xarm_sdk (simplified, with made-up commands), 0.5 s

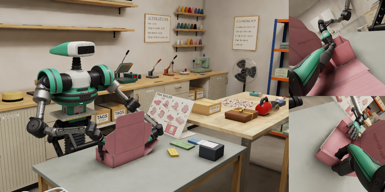R 443 -94 37, 2 -2 -100, 1 100 -2, 16, tips 15 27 125, 23 59 124, 6 59 124, -10 43 54, -22 42 51. L 447 131 9, -17 -49 -86, 2 87 -50, 28, tips 50 -106 74, 27 -144 97, 4 -153 102, -17 -145 97, -40 -123 85. Base. Camera 1655 -1031 726, -68 70 -21, 72 70 1
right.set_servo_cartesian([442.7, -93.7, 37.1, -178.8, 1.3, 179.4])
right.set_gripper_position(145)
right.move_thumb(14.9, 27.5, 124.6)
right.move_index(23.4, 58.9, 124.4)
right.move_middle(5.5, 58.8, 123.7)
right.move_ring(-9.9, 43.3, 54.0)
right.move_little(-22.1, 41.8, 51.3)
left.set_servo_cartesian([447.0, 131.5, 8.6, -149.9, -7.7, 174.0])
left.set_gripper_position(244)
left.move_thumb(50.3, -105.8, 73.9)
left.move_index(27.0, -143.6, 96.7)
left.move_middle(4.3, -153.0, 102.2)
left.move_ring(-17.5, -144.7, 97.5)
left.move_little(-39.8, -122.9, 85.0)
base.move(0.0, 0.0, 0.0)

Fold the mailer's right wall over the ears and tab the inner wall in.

right.set_servo_cartesian([443.1, -97.2, 35.1, -182.0, 0.0, 178.6])
right.set_gripper_position(10)
right.move_thumb(18.7, 58.0, 112.8)
right.move_index(21.2, 49.0, 120.9)
right.move_middle(5.4, 49.8, 120.4)
right.move_ring(-10.1, 42.9, 56.1)
right.move_little(-22.1, 41.7, 50.5)
left.set_servo_cartesian([444.2, 131.3, -1.8, -150.1, -9.1, 174.1])
left.set_gripper_position(260)
left.move_thumb(52.2, -103.9, 75.9)
left.move_index(26.8, -142.8, 97.2)
left.move_middle(4.3, -152.8, 102.2)
left.move_ring(-17.5, -145.0, 97.7)
left.move_little(-41.1, -122.3, 86.4)
base.move(-0.1, 0.0, 0.0)
